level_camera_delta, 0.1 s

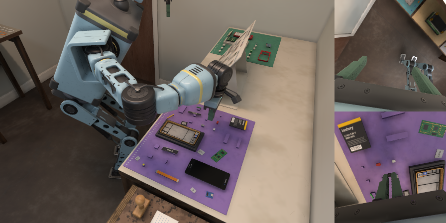R 181 629 653, 1 100 0, -44 0 -90, 8. L 6 480 1451, 0 100 0, 1 0 -100, 110. Base. Camera 689, 0 68 74, 100 0 0

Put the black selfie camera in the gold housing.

R460495454500501501499 L500500500 B500500500
